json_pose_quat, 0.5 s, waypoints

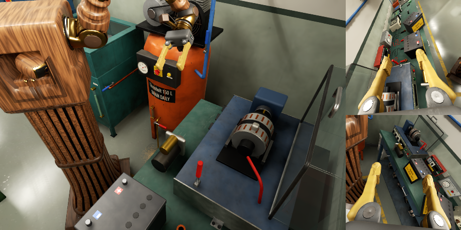R 368 -96 1263, -3 92 -39, 96 14 26, 100. L 295 482 1342, 78 -46 -42, -59 -75 -29, 60. Camera 883 366 1712, -70 15 -70, 20 98 1
{"right": {"position": [0.368, -0.096, 1.263], "rotation": [0.339, -0.489, -0.676, -0.434], "gripper": 0.100}, "left": {"position": [0.295, 0.482, 1.342], "rotation": [0.054, 0.768, -0.349, 0.534], "gripper": 0.060}}

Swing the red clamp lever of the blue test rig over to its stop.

{"right": {"rotation": [0.338, -0.490, -0.676, -0.435]}, "left": {"position": [0.390, 0.512, 1.293], "rotation": [-0.165, 0.840, -0.127, 0.501]}}
